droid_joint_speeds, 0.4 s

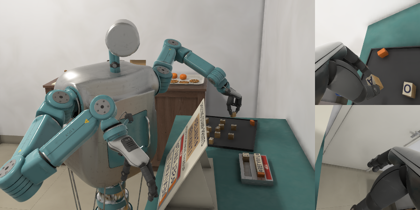R joints 66 50 -35 132 55 -107 55, 468 -239 176, 0 0 -100, 100 0 0, 96, tips 15 -12 123, 21 106 124, 4 106 125. L joints 73 131 -86 128 53 -61 90, 220 625 86, 0 0 -100, -27 -96 0, 9, tips 15 -30 124, 16 -63 125, 6 -44 63. Torso joints 260. Base. Camera 1032 -710 650, -68 66 -32, 71 71 -3

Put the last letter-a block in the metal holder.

[0.00, 0.00, 0.00, 0.00, 0.00, 0.00, 0.00, 0.00, 0.000, 0.000, 0.000, 0.000, 0.000, 0.000, 0.000, 0.000, 0.000, -0.06, -0.32, 0.32, -0.02, 0.17, 0.20, -0.65, 1.00, 0.000, 0.000, 0.000, 0.000, 0.000, 0.000, 0.000, 0.000, 0.000, 0.000, 0.000, 0.000, 0.000]
